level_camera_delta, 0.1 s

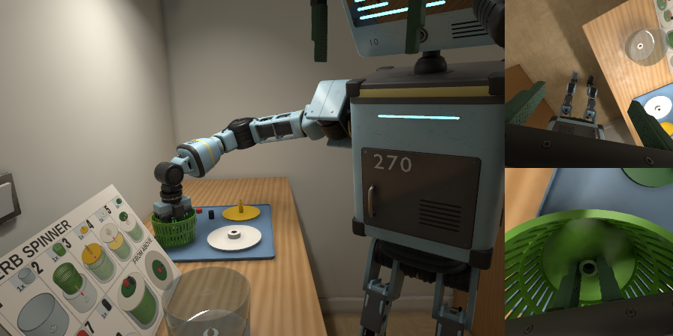R -273 467 970, 0 100 0, 75 0 67, 23. L 144 -36 444, 0 100 -1, -75 0 66, 110. Base. Camera 493, -1 25 97, 100 5 0

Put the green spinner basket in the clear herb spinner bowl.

R501471500500500500478 L501499500 B500500500
